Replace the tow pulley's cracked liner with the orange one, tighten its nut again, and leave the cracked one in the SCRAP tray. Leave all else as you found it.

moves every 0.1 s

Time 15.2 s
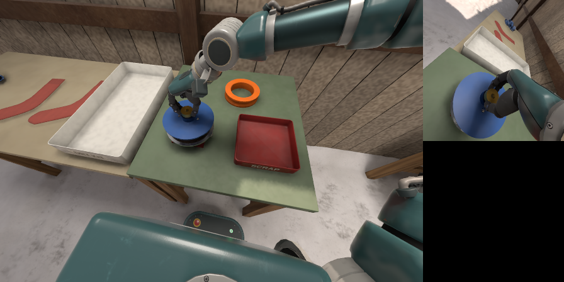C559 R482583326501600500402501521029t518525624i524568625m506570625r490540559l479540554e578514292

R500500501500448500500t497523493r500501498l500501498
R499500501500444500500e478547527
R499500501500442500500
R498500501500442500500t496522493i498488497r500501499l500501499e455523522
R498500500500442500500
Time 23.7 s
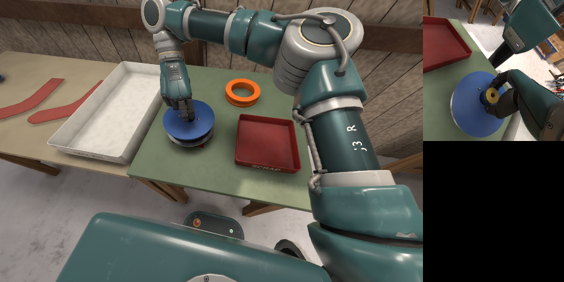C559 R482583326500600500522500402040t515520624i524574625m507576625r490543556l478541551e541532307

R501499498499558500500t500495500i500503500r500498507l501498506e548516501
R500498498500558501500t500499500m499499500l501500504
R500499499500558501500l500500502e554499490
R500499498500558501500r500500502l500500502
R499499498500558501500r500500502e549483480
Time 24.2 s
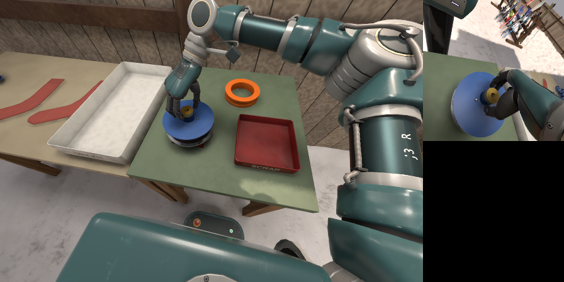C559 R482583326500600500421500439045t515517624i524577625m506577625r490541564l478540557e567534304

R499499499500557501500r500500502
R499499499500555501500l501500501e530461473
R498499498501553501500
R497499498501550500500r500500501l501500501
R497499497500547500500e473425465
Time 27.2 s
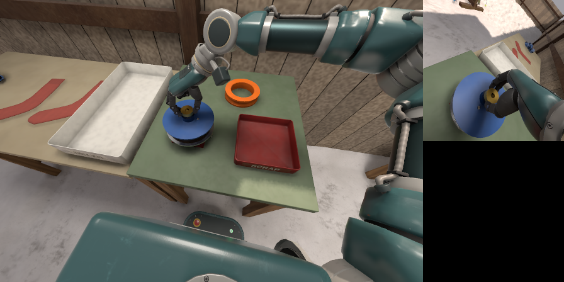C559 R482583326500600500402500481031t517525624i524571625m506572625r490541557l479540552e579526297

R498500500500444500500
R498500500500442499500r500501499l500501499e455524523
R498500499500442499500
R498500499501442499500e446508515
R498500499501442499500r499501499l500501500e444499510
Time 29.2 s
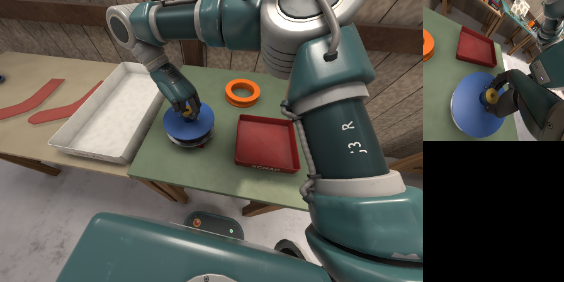C559 R482582326500600500578500437035t516522625i525572625m506572625r490542556l478542551e530521303

R500500498500529500500t500499500i500502500m500502500e512515506
R501500499500544501500t500498500i500502500m500503500e523530513
R502501500500554501500t500494500i500505500m500504500r500499502l500499502e535535513
R502501499499558500500i499504500r500497503
R501499498499558500500t499497500i499502500r500499506l501498505e544519504
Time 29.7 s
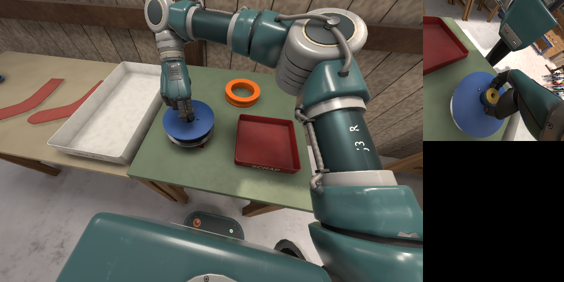C559 R482583326500600500505500400045t516516625i524577625m506576625r490540559l478541553e542532307

R500498498500558500500r500500504l501499503
R501499499500559500500r500499503
R500499499500559501500r500500502l500500502
R500499499500559501500r500500502e554489482
R499499499500559501500r500500502
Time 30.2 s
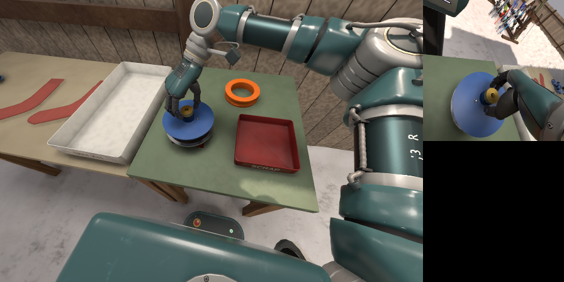C559 R482582326501600499416500446046t515516625i524577625m506577625r490540564l478540557e568533303

R499499498501558501500r500500502l500500502e538467474
R498499498501555501500
R498499498501552501500l501500501e507440469
R497500498500548501500
R497499497500545500500l501499501e461420461
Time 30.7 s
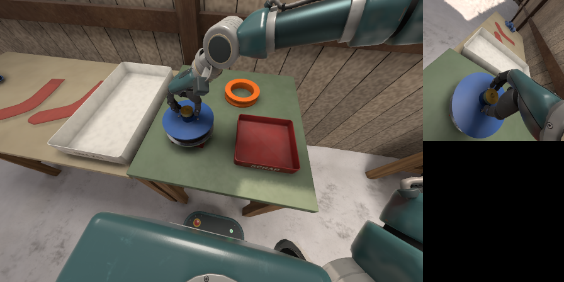C559 R482583326500600500406500535046t515516625i524577625m506577625r490540566l479540559e577508289

R497500497500543500500
R498500497500543500500
R499500498500541501500
R500499500500529501500
R500499501500513500500e473493485
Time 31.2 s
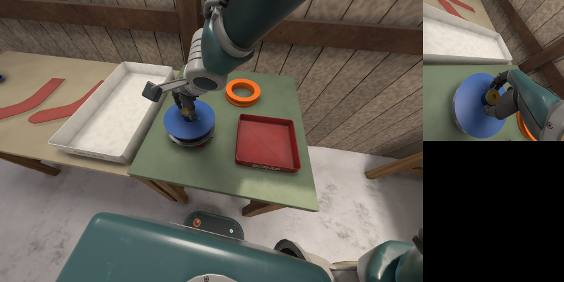C559 R483582326500600500445500584046t515516625i524577625m506577625r490540566l479539560e536476263

Re508502506
Re519504511
Re525507514
R499499498e532510519
R499499498500501500500e537515524
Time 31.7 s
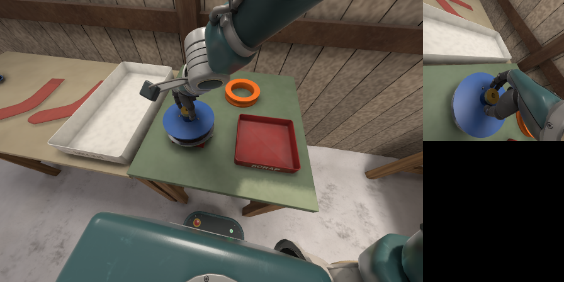C559 R483583326500600500446500584046t515516625i524577625m506577625r490540566l479539560e544479268

Re539520526
R500500500e539526526
Re538530526
Re535532526
Re532535525
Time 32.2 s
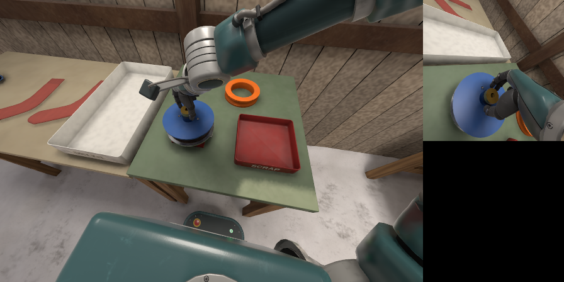C559 R482582326500600500446500584046t515516625i524577625m506577625r490540566l479539560e563491281

Re529538524
Re526540523
R500500500e522542522
Re519543520
Re515545518
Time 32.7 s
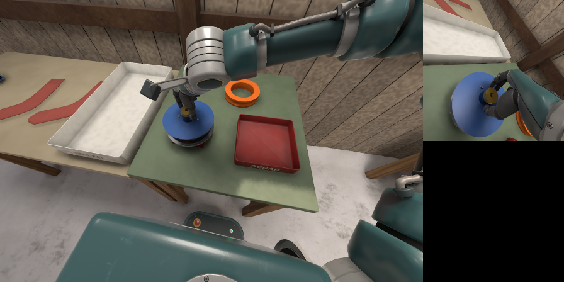C559 R482582326500600500446500584046t515516625i524577625m506577625r490540566l479539560e576512292

R499501499500512500500e501531515
R498501499500533500500
R496500498500550500500
R496500498500557500500e447487513
R498500499499559500500e445491511
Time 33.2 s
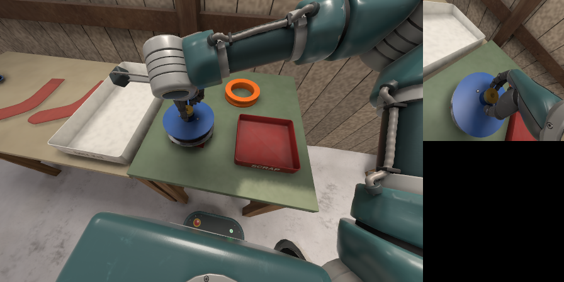C559 R482583326499600500513500599046t515516625i524577625m506577625r490540566l479539560e564516299

R499500500499559500500e447503512
R499500500500554499500e455513512
R499501499500540499500
R499501499500524499500
R500500498500511499500
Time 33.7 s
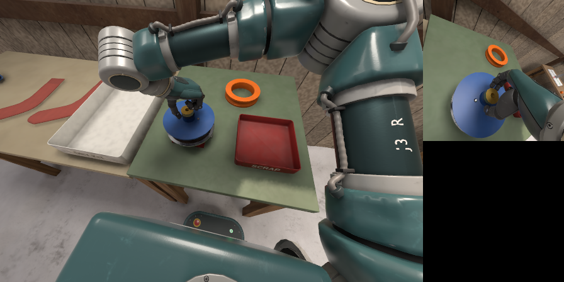C559 R482582326500600500575500567046t515516625i524577625m506577625r490540566l479539560e545519303

hold
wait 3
R499499500t500502500i500498500m500498500
R499499500500499500500t500508500i500493500m500493500
R499500500500498500500t500502500i500498500m500499500
R499500499500497500500t500508499i500497500m500497499r500500499l500500499
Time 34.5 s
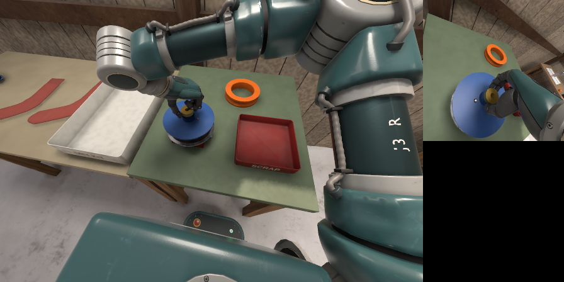C559 R482582326500600500574500567037t515521625i524572625m506572625r490540566l479539560e544519303

R500500499500494500500t501517496i499492498m500492497r500500497l500500498
R500500499500487500500t502526492i499487497m500487496l501500497
R500499499500470500500r500500497
R500499499500455500500t502524493i499488498m500489497r500500497l501501497e539500496
R501499499501447501500r500500497
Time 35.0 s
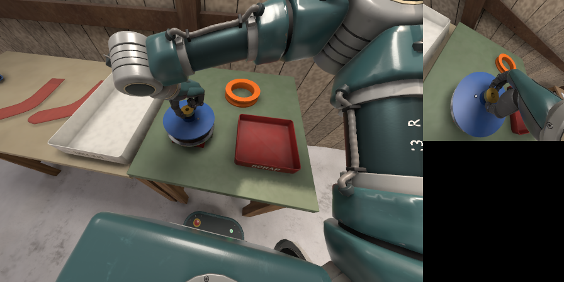C559 R482583326501600499551500586031t516524624i524571625m506571624r490540562l479539557e553519302

R501499499501445501500t501521494i499489498m500490497r500500497l500500498e553509491
R500499499501445500500t501524493i498488497m500489497r500501497l500500498
R500499499501445499500l500500498
R500499499501447500500r500501498l500501498
R500499499500449500500r500501498e535517489
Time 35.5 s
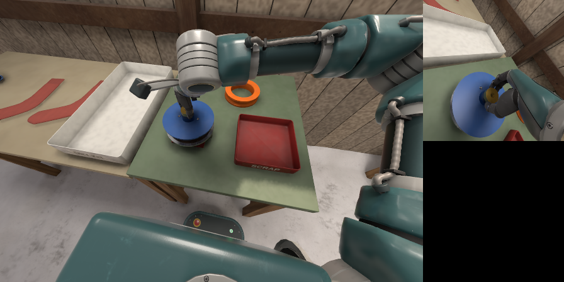C559 R482582325501600500450500587031t516525624i523571625m506570625r490541558l479540553e578527298

R500499499500452500500
R499499500500454500500
R499499500500456500500t500523493r499502499l500501499e507526503
R499499499500456500500e499523506
R499499499500456500500t500520494i499488497m500490496l500501499
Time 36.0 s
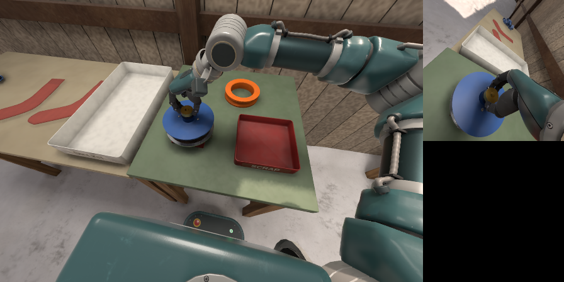C559 R482583326500600501403500523031t516525624i523571625m506570625r490543556l478541551e584537297

R499500499500452500500t500523493i499487497m500488496
R499500499500448499500t500517495i499490497m500491496
R499500499500445499500t500515496i499491498m500492497e459518520
R498500499500444499500
R499500498500445500500
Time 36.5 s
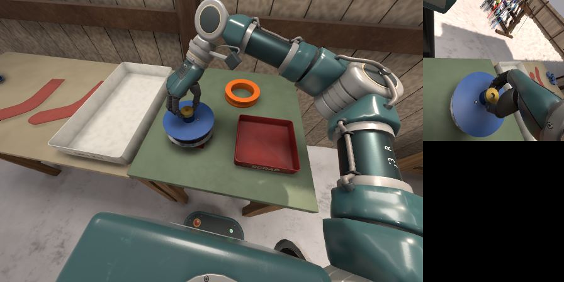C559 R482583326500600500422500437031t515525624i524571625m506571625r490543556l478542551e569549305

R499500498501445500500t501517496e450497512
R499500498501444499500t502520495i499490498m500490497e449478508
R499499498501444499500t502523493i499489497e450463503
R499500498501445499500t502525492m500490496e454466499
R500500498501445499500e457460493
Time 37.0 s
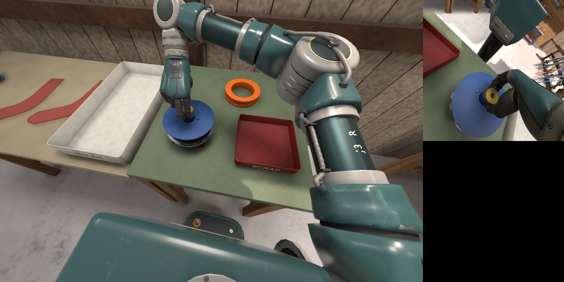C559 R482582326499600499508500400031t515524624i524570625m505569625r490543556l478542551e545538308

R499499498502444499500e458452487
R500499498502445499500e464453484
R500499499501455499500e476470487
R501499499501469499500
R501499499501483499500e495493496
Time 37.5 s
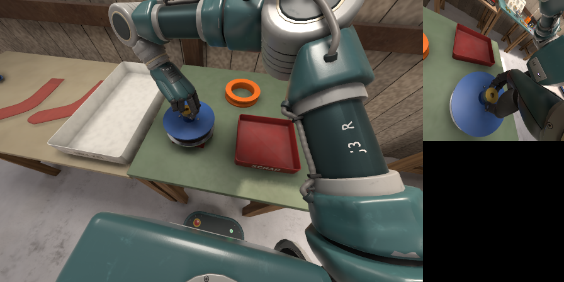C559 R482582326500600499578500438030t516525624i524571625m505569624r490543556l478542551e531521303

hold
hold
R501499500501502500500t500520495i498490498m500492498
R501499500501505500500t500508498i499496499m500497499
R501499500501514500500t500499500i501500500m500500499
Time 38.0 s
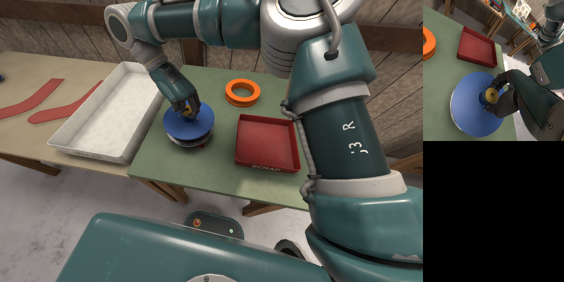C559 R482582326500600499580500440031t516524624i524571625m505570625r490543556l478542551e530520302

R501500499501524500500i500501500m500501500
R501500499500538500500t501499500i500502500m500501500e518523510
R501500499500549500500t501499500i500502500m500502500e531537514
R502500500499556500500t501496500i500504500m500504500
R502500500499557501500t500495500i500505500m500505500r500499502l500499501e543523506
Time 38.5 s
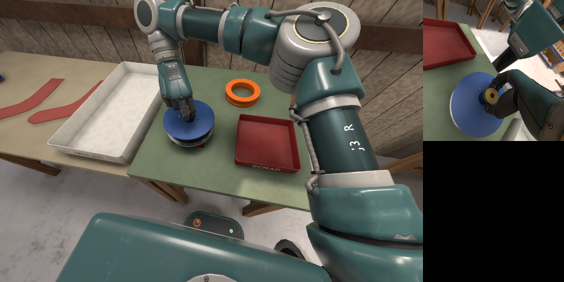C559 R482582326500600500523500403038t516521624i524574625m505573624r490543556l478542551e540531307

R501499498500557501500i499503500m501504501r500498506l501498505
R500500498500556500500i499500500m501502501r500499505l501498504
R500499499500556500500r501497504l501499506
R500499499500557501500r501498504e552493486
R500499499500557501500r500499503l500500504
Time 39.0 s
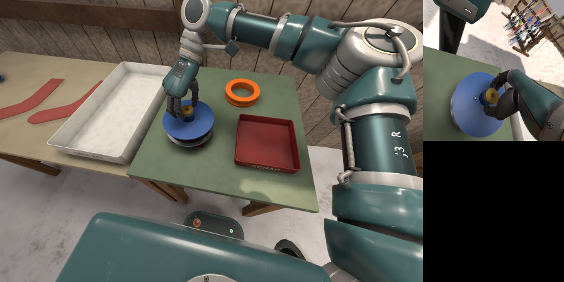C559 R482582326501600500431500428045t516517624i523576625m506577625r491539563l479539558e565533304

R499499498500556501500t499500500e543475477
R499499498501556501500r500501501
R498499498501556501500r500501501e519448469
R498500498501552501500r500501501
R497500498501549500500e474422462
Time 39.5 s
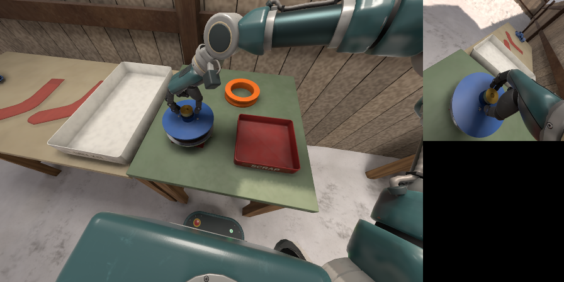C559 R482582326500600500402500518045t515517624i523576625m506577625r490540565l478539560e578512291

R496500497500546500500r500500501e445413454
R497500496500544501500e415414443
R498500497500543501500
R500499499500536500500
R500499501500520500500
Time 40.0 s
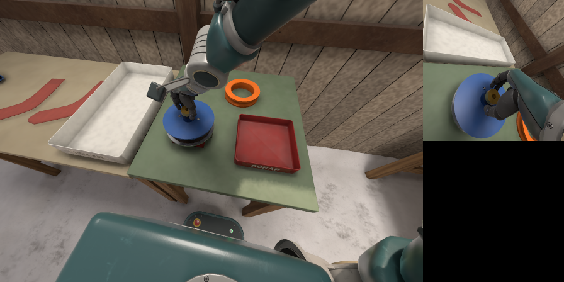C559 R482582325500600500441500581045t515517624i523576625m506577625r490540566l478539560e538476264

hold
hold
hold
R499499498
hold
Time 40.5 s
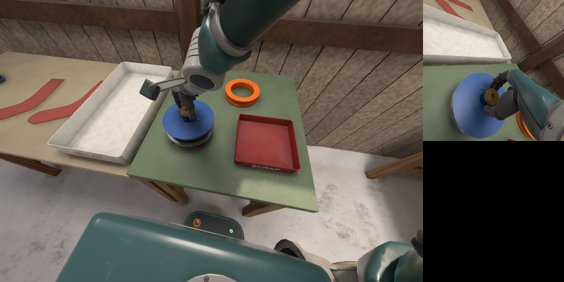C559 R482582326500600500445500584045t515517624i523576625m506577625r490540566l478539560e534476261

hold
Rt500504500i500497500m500496500
R500500499t500509500i500491500m500490500
R500499499500499500500t500503500i500499500m500498499e508501504
R500499499500497500500t501511498i500496499m500496498r500500498l501500498e513502507
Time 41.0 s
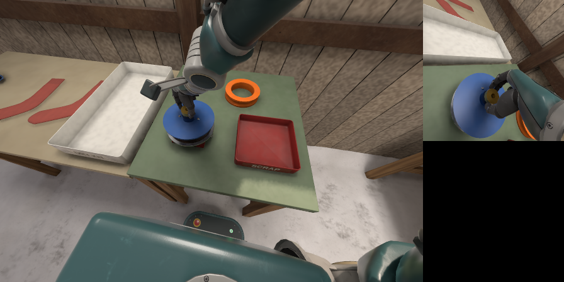C559 R483582326500600500444500583035t515522624i523572625m506573625r490540566l478539560e535476262

R500500499500493500500t502518495i499492498m499492496r500500497e525506515
R499500499500487500500t502519495i499491498m499490497r500500497l501500497e544514526
R499499499500476500500t501515497r500500497
R500499500501466500500t501517496i499492499m500490498r500500497l500500498
R501499501501461500500t502521494i499491498m501489497r500500497l500500498
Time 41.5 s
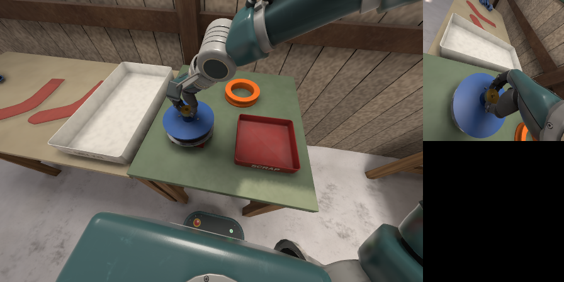C559 R482582325500600500417500555030t517525624i523570625m505571625r490540561l479540556e563490279

R501499501501459500500t500519495i499493499m501491498r500500497l500500498e560583543
R500500501500458500500t498520494i499490498m500489497r500500497l500501498
R500500501500455500500t498522493i499489497m500488496l500501498e514567530
R499500501500449499500r500501498l500501498
R498500501500444499500t497521493l500501498e476546528
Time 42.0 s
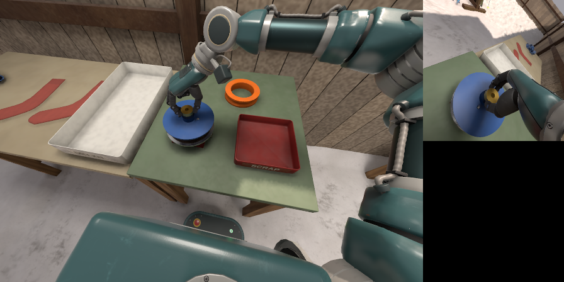C559 R483582326501600500403501477030t518526624i524570625m506571625r491541558l478541552e579526297

R498500500500442500500
R498500500500442500500r499501499l500501499e453522523
R498500499500442499500
R497500499501442499500e443505515
R497500499501442499500t499520494r500502499e444497509
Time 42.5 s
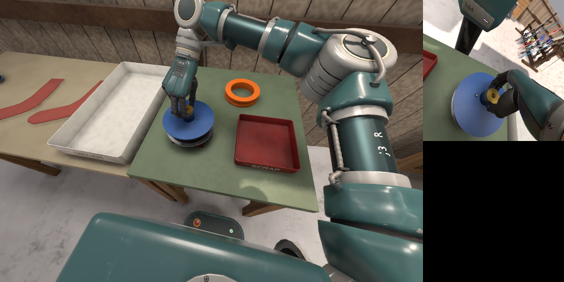C559 R483582326499600500468499405030t515526624i524570625m506572625r490542556l478542551e558538307

R497500498501442498500
R496500498501441498500e447486500
R496500498501441498500e452463490
R496500497502442499500t501522493i498491498e457451484
R497500497501450499500e468461484
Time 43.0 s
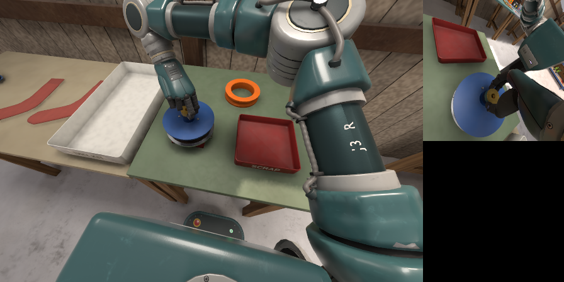C559 R483581326499600500563501422030t515525624i524569625m506571625r490543556l478542551e535525305

R498500497501463499500
R498500497501478499500
R498500497501490499500
hold
hold
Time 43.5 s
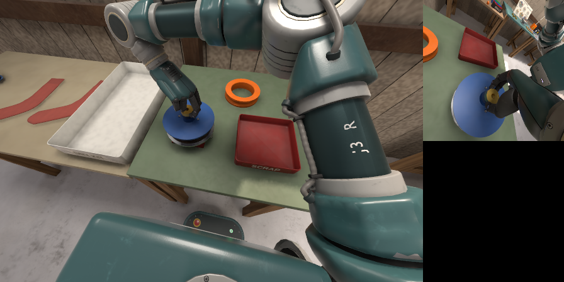C559 R482581326500600500582500442030t515525624i524569625m506571625r490543556l478542551e530520303

R498500497500501500500t499517495i499493498m500491497e497497498
R498500497500504500500t500506499i500498500m500497500
R498500497501514500500t500499500i500501500m500501500
R498500497501525500500t500499500m500501500e507510505
R499501498500538500500t500499500i499502500m500502500e516523511
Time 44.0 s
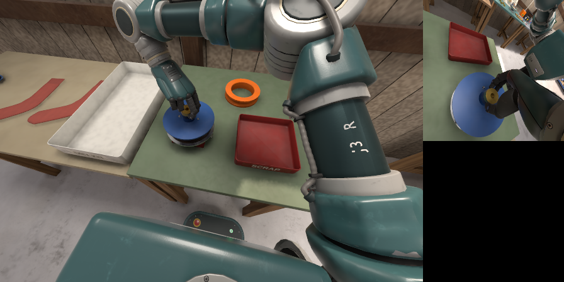C559 R482581326499600500565501424035t515523624i524572625m506573625r490543556l478542551e531522303

R500501499500549500500t500498500i499501500m500502500e528535514
R500501499499555500500t500494500i499504500m500505500r500499501l500499501e535532511
R501500499499556500500i500505500r500499502l500500503e541523506
R501499498500555500500m500502500r500498506l500499504
R500499497500555500500i500501500r500499504l501497504
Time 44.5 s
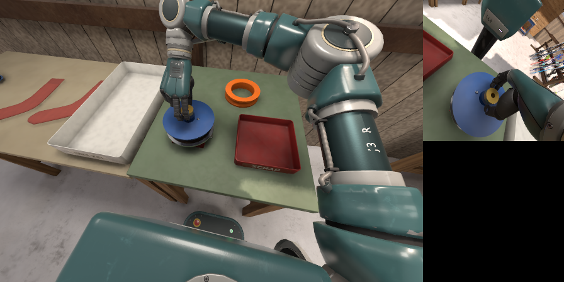C559 R482582326500600500485500401045t515517624i524577625m506577625r490542559l478541554e550534307

R500499498500556500500r500499507l501498504
R500499499500556501500l501499503e552493486
R500498499500556501500r500499503
R499499498500555501500r500500501l500500502e542475477
R499499498500555501500r500500501
